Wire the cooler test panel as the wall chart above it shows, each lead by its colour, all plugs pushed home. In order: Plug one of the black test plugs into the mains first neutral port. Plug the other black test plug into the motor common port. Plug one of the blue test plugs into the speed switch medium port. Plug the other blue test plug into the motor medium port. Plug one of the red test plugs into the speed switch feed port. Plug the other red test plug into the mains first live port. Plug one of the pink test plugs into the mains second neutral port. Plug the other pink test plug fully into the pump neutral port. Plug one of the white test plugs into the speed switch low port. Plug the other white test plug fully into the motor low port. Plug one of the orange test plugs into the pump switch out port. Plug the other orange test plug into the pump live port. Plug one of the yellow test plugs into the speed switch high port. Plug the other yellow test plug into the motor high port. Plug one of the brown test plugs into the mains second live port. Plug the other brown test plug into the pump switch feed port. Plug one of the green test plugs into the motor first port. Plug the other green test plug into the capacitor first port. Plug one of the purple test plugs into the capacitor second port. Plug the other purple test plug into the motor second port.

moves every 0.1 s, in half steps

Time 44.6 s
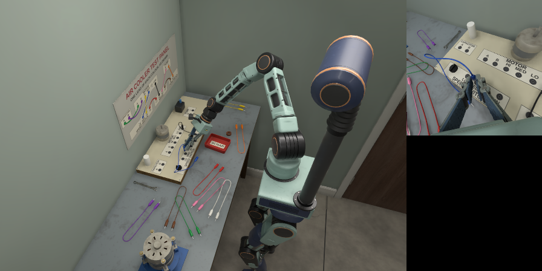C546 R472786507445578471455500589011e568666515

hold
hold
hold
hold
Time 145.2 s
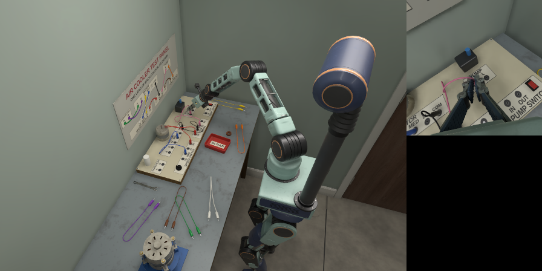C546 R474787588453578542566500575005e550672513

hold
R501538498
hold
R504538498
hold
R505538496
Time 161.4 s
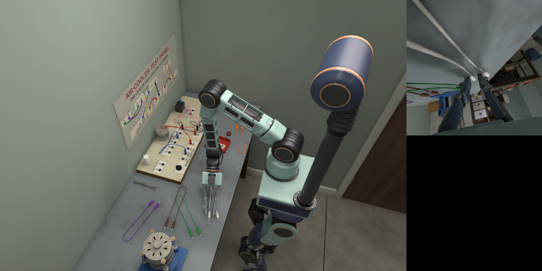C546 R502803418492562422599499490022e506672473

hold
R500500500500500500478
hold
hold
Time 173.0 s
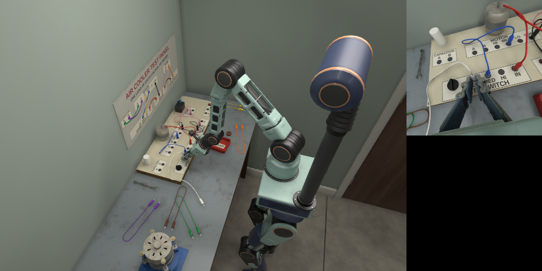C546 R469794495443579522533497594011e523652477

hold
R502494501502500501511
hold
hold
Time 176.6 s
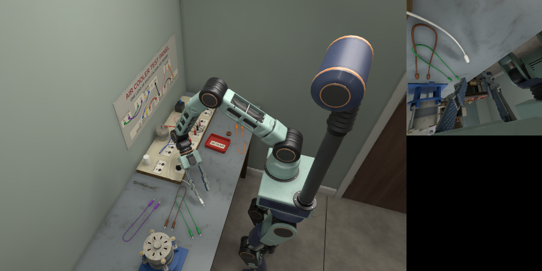C546 R491787436536566434588499548044e507663462

R488556485484504494500
R498536496491504499500
R500516500497502501500
hold
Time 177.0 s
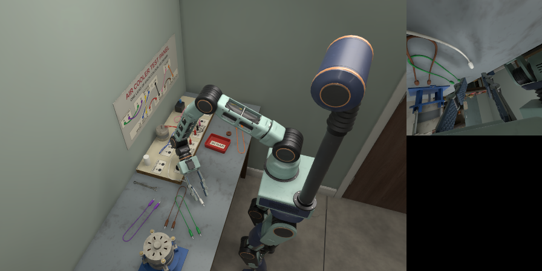C546 R490794435537561430589500546044e502674467

hold
R498514503502500501478
R497528508
R497532508502498501500
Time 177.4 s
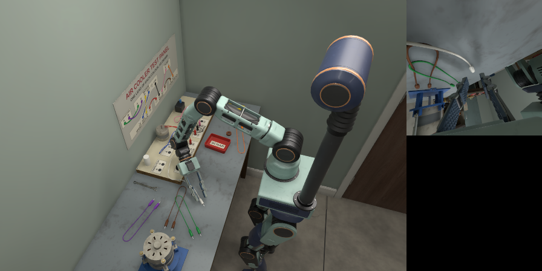C546 R490798436537561430589500546028e501676467

R498530506
R499526502
R499522502
R500512500
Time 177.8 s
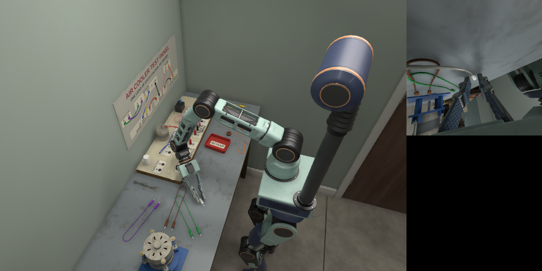C546 R490803436537562431588500547022e500681468

hold
hold
R500500500500500500478
hold
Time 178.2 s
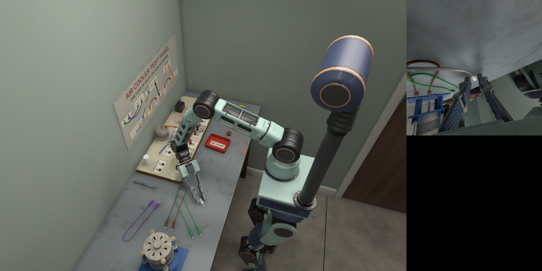C546 R490803436537562431588500547017e500681468

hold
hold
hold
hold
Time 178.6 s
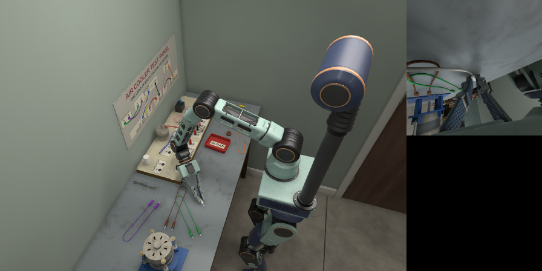C546 R490803436537562431588500547011e500681468

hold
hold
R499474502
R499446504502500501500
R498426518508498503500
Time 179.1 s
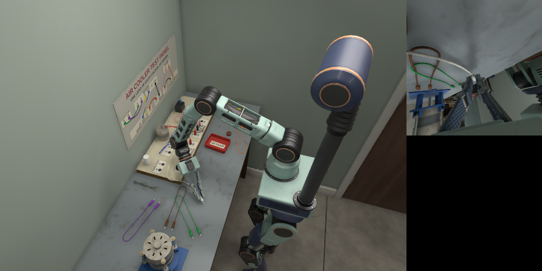C546 R490795437536563431588500547011e502676467

R495420533513494506500e528420473
R491428554519490510500
R489438572526488515500
R486448582529486517500
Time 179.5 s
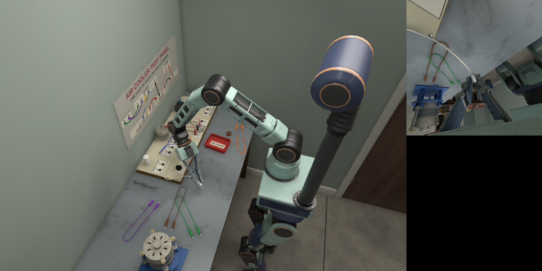C546 R487780450533577446585501553011e509659462

R485456584529486517500
R484464585528488519500
R483468587530488520500
R481474590531490523500
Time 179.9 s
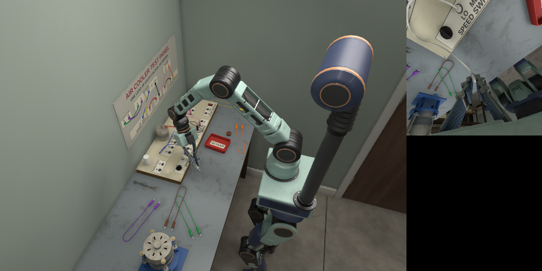C546 R484772469525591467579500561011e517647458

R478480591531492523500
R477486595531492523500
R476490597529492524500
R476494597529494524500
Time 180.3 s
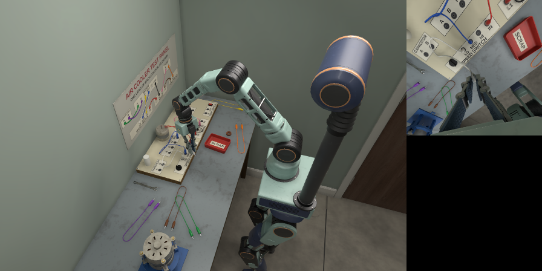C546 R479769490509599489576500565011e523642457

R474496598529494524500
R474500598529494524500
R472500599528496526500
R472498599528496526500
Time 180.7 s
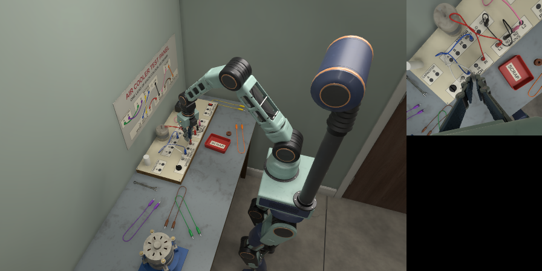C546 R473769511491599510573500568011e526640459

R472498599528494526500
R472500597527494528500
R472504597527496528500
R474514590527496528500
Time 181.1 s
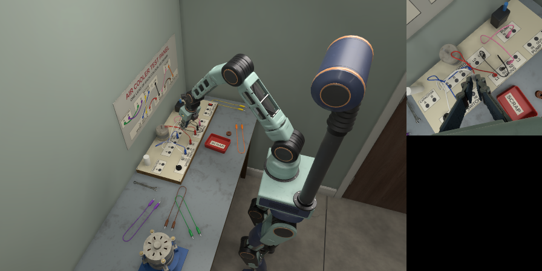C546 R467769533472591529571500571011e528641467

R473530580526496527500
R477552557519496522500
R480570534515498517500
R486568514511498512500
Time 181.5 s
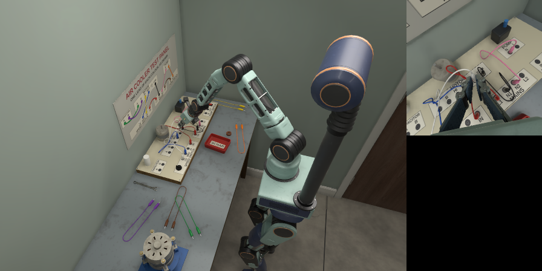C546 R463781544459582540569499572011e529649482

R489552502506498509500
R497528498
R500510500
hold
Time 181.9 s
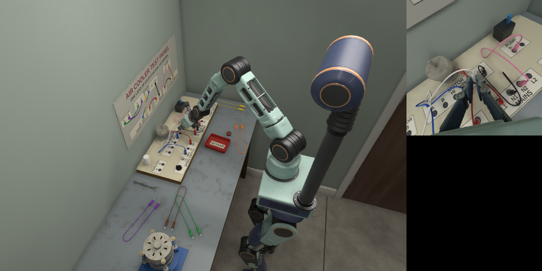C546 R462786544456580541569500573011e529655488

hold
R498504499504500505500
R498506499506500509500
R500508500507500512500
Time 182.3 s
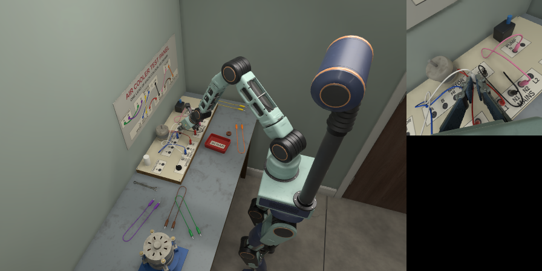C546 R462786544453577544569501573011e530656489

R498508499507500514500
R501510498507500514500
R498508499508500513500
R498508499508500513500e513522528
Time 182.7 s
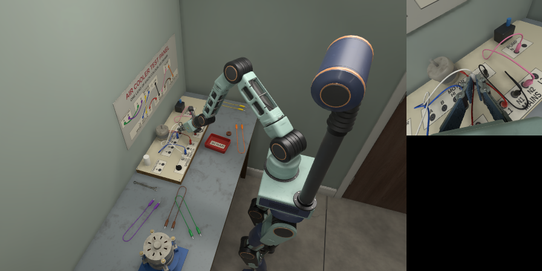C546 R462788544446569548568503573011e532659495

R498508499507500512500
R500508500503498509500
R500508500
R500510500500500500500
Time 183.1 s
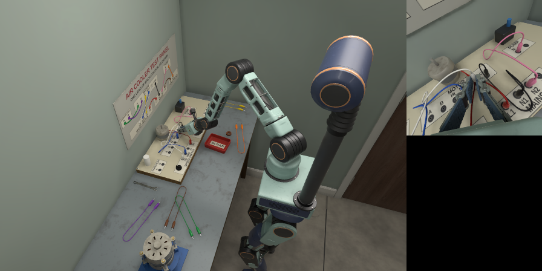C546 R462790544442565549568505573011e534663499

R500512500
R500514500
R500518500
hold
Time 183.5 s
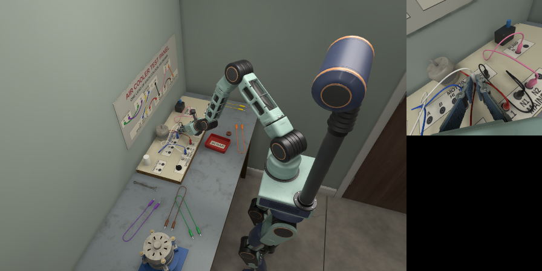C546 R461790544441563550568505573011e533665500

hold
hold
R503512495499500497500
R504506493503500499500
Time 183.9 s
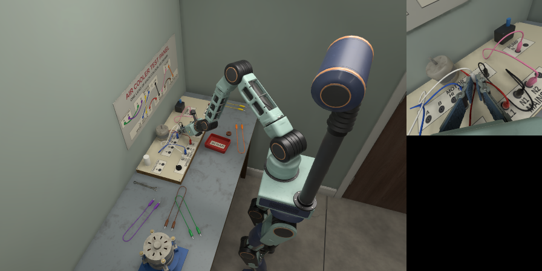C546 R462791544442563551568504573011e533665499

R501494496507500504500
R501488496507500504500
R498490499505500503500
R497498505
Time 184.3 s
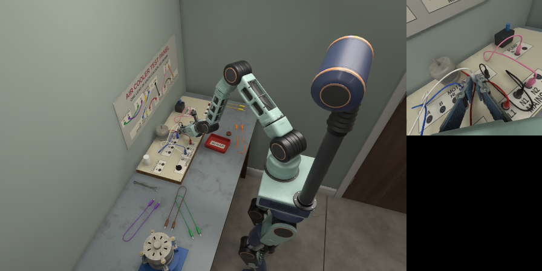C546 R462790543440560553568503573011e532665499

R497504505
R499508502
R500512500
R500510500
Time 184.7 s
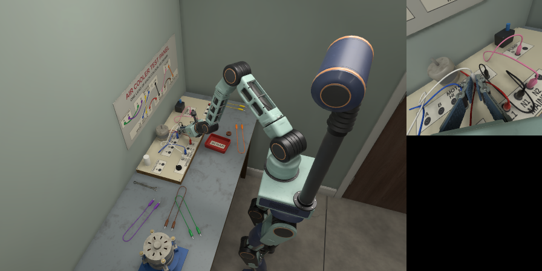C546 R461791544440559554568503573011e532666500

R500510500
hold
hold
R501502498
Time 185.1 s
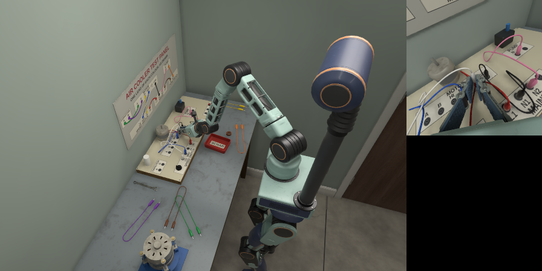C546 R461791544440559554568503573011e532667500

R501496498498500499500
R500494500
hold
R500502500
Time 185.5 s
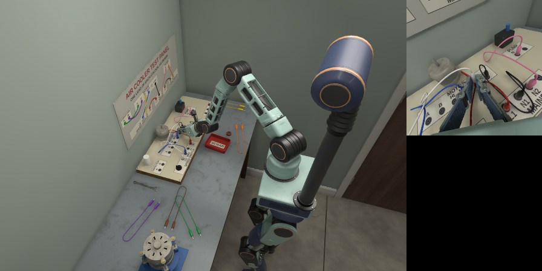C546 R461790544440559554568503573011e532666499

R500508500
R500510500
R500510500
R500514500
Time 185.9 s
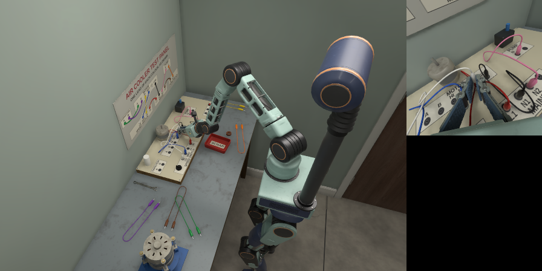C546 R461791544439558554568503573011e532667500

R500518500
hold
hold
R502504497
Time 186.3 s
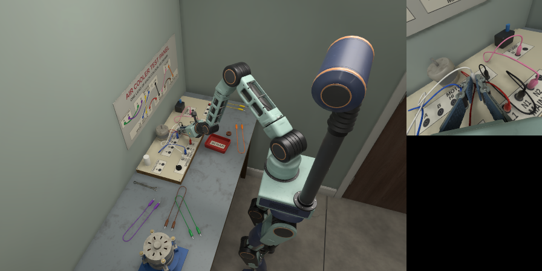C546 R461791544439558555568503573011e531668500

R502492497
R498480499
R500482500
R500492500
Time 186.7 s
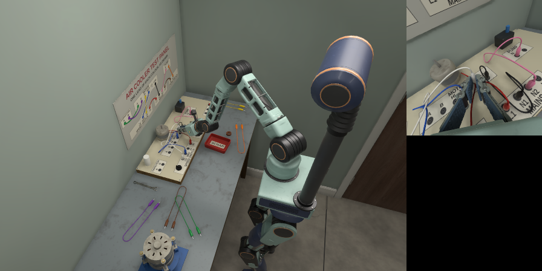C546 R462788544440559554568503573011e532664499

hold
hold
R501482498503500499500
R502462497504500498500
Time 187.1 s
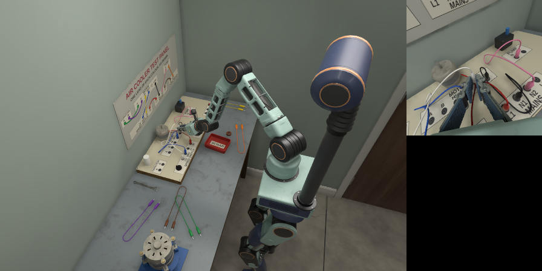C546 R462786543440559554568502573011e533663498

R502446494
R502440494502500497500
R500436500
R498438503
